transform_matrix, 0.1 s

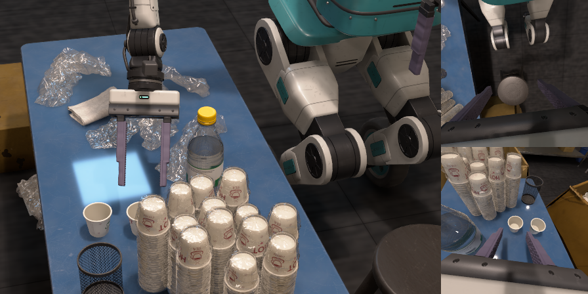R 300 -635 524, 64 -23 -73, -33 -94 0, 64. L 367 -65 723, 0 0 -100, 0 100 0, 128. Camera 1278 -889 1387, -73 30 -61, 35 94 4
right matrix: 0.690 -0.332 0.643 0.300 -0.243 -0.943 -0.227 -0.635 0.681 0.001 -0.732 0.524; gripper: 0.064
left matrix: -1.000 0.000 0.001 0.367 0.000 1.000 0.000 -0.065 -0.001 0.000 -1.000 0.723; gripper: 0.128

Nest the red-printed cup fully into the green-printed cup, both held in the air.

right matrix: 0.677 -0.340 0.653 0.305 -0.245 -0.940 -0.237 -0.636 0.694 0.001 -0.720 0.524
left matrix: -1.000 0.000 0.000 0.367 0.000 1.000 0.000 -0.065 0.000 0.000 -1.000 0.723
